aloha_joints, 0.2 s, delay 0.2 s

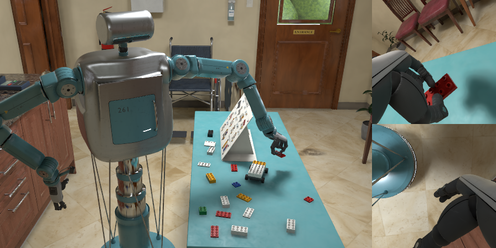R joints -14 74 -61 118 -138 46 -96, -4 -303 767, -73 41 -55, 45 -33 -83, 96, tips 15 -12 123, 21 106 124, 4 106 125. L joints 35 85 -90 74 45 -41 128, 214 725 813, 0 0 -100, 10 -99 0, 8, tips 18 -31 107, 18 -62 108, 6 -45 63. Torso joints 387. Base. Camera 1470 -447 1707, -82 42 -40, 46 89 0
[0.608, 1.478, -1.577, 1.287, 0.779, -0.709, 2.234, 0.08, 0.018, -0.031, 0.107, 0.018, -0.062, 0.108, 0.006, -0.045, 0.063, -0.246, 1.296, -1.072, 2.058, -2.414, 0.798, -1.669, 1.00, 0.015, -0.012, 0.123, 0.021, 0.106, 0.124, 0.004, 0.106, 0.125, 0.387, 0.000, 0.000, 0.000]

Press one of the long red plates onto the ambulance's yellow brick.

[0.610, 1.489, -1.571, 1.325, 0.781, -0.750, 2.268, 0.00, 0.018, -0.034, 0.105, 0.018, -0.058, 0.106, 0.006, -0.045, 0.063, -0.246, 1.296, -1.072, 2.058, -2.413, 0.797, -1.670, 1.00, 0.015, -0.012, 0.123, 0.021, 0.106, 0.124, 0.004, 0.106, 0.125, 0.387, 0.000, 0.000, 0.000]
